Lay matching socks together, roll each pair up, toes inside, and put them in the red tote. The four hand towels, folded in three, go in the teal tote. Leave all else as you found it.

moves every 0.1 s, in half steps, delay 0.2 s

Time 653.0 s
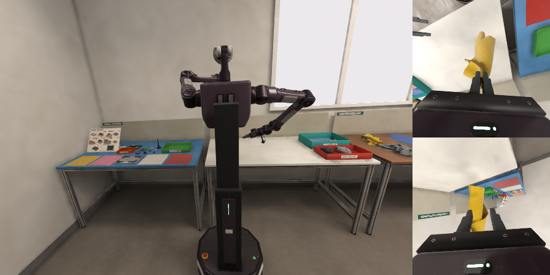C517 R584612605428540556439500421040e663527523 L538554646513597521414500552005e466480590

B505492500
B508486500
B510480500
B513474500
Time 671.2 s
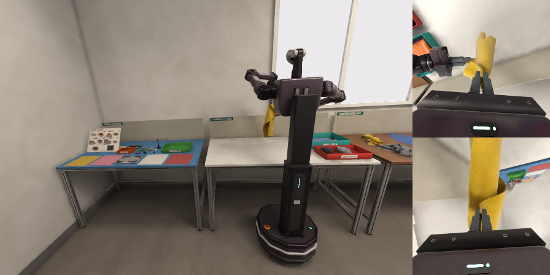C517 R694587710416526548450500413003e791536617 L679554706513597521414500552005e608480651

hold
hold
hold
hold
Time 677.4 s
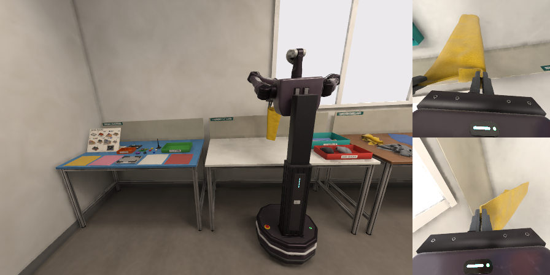C517 R715566718489575565473561425003e783502628 L680565721501588547404487525005e615485654

R498530469503500503500 L491532469502498499500
R495534454 L489536453
R493538444501500502500 L487538446
R494538443499500502500 L487538446498500501500
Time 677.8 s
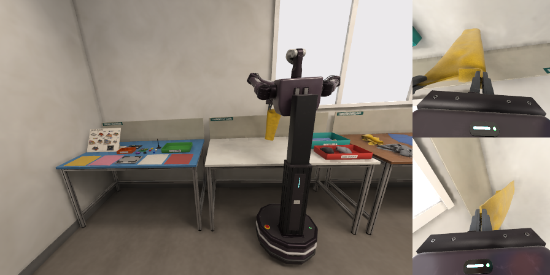C517 R715573715488574566472562426003e784505628 L680572718501587549404488525005e615488655

R494538443497500505500e516514483 L487538446498502501500e488510503
R493538444497500505500e516512483 L486538444498502499500e488510501
R494536441497500505500e516516483 L488538441496502499500e484512502
R493538440497498505500e515520481 L488538441496504499500e489516505
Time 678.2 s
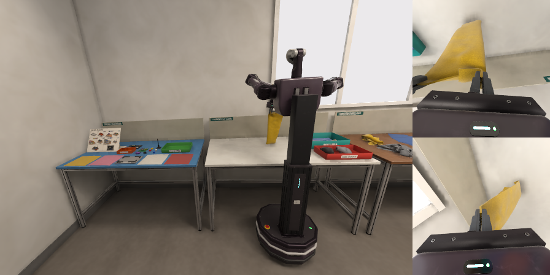C517 R713581703486574566471560426003e788509625 L679580707503588548404489526005e611490656

R493540440495498505500 L488540441496504501500e489518505
R491542440493498506500 L485544440494504502500e493520506
R492544442493498506500 L486546442492504502500e495520505
R494544443494498508500 L488548443492504502500e498524507
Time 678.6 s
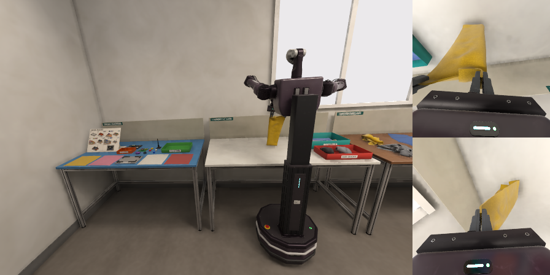C517 R712590691483576563470557424003e791513621 L677589694505589545405491529005e608493657

R494546443494498508500 L488550443492504502500e493542510
R494546443493498506500 L488552441492504502500e484550511
R493548444493496506500 L486552444492506502500
R493548446493496510500 L486552444490508503500
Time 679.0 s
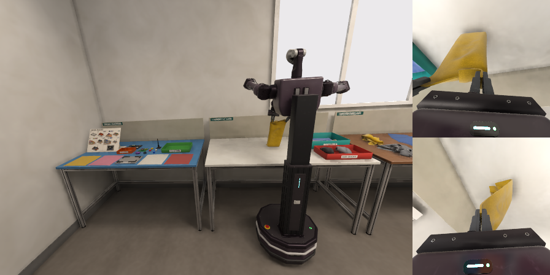C517 R711600679478578559469552420003e794517616 L676599682507591540406493533005e607499658

R495548445493498512500 L486552444490508503500
R495548445493498512500 L486554444490508503500e495550505
R496550447493498512500 L487554446489508505500e492556502
R496550449493498512500 L485554448489508505500e499548502
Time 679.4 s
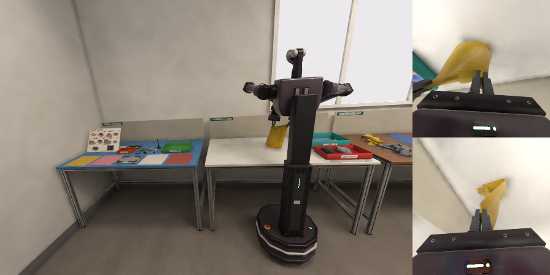C517 R709611668471579554467545417003e797523611 L675611670508594534408495538005e606507659

R497550451493498510500e506532471 L486556450491508505500
R497550453493498510500e506530476 L486558450491510505500e495554497
R498552457493498512500 L486558452489510505500e490562494
R499554459493496512500e500528479 L485560454489512505500e496550495
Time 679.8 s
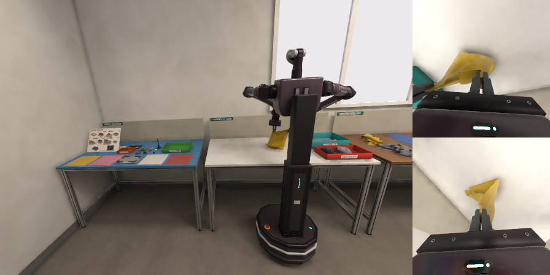C517 R708622657464579549466538414003e799529606 L674622660509596526410496544005e606517660

R499554461493496512500e500530479 L486560458491514505500e505536496
R499554461493496512500 L486562458491514507500e505542495
R500554463493496512500 L484562459490514507500e499554488
R501552466493496512500 L485562461490514507500e496554487
